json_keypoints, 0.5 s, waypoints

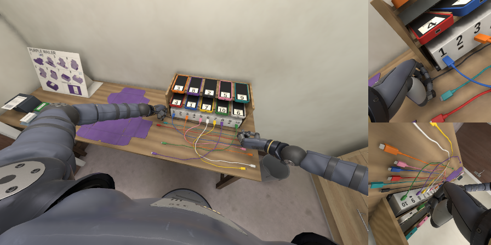R 509 -201 124, 93 32 -20, -37 76 -53, 0, tips 21 44 81, 18 47 124, 6 43 74, -10 41 66, -22 38 59. L 591 271 -5, 5 -18 -98, -99 10 -7, 4, tips 18 -33 104, 18 -61 108, 7 -44 64, -10 -41 57, -22 -41 52. Base. Head 14 55. Camera 117 16 667, 56 14 -82, 24 -97 0
{"right": {"points": [397.5, -238.7, 148.5, 512.5, -208.4, 129.5, 505.0, -193.2, 119.0], "thumb": [20.6, 44.0, 80.5], "index": [17.7, 47.1, 124.3], "middle": [6.1, 43.4, 74.5], "ring": [-9.9, 40.5, 65.9], "little": [-22.1, 38.4, 59.4]}, "left": {"points": [584.8, 292.6, 112.6, 578.9, 272.2, -6.1, 602.6, 269.8, -4.4], "thumb": [17.9, -33.5, 104.4], "index": [18.0, -60.7, 107.9], "middle": [6.7, -44.1, 64.5], "ring": [-9.6, -41.0, 57.1], "little": [-21.5, -40.9, 52.0]}, "base": [0.0, 0.0, 0.000], "head": [0.241, 0.960]}

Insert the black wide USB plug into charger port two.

{"right": {"points": [399.2, -238.2, 147.9, 514.1, -207.9, 128.6, 506.6, -192.7, 118.1], "thumb": [20.5, 44.1, 80.6], "index": [17.5, 47.9, 124.9], "middle": [6.2, 43.2, 74.8], "ring": [-9.9, 40.5, 65.8]}, "left": {"points": [585.1, 292.7, 127.7, 580.3, 272.4, 9.0, 601.2, 270.3, 10.4], "thumb": [17.5, -33.4, 104.7], "index": [19.0, -55.4, 105.6], "middle": [6.7, -44.6, 62.8], "ring": [-10.2, -43.6, 55.4], "little": [-21.4, -41.4, 50.9]}, "base": [0.1, 0.0, 0.000], "head": [0.243, 0.959]}
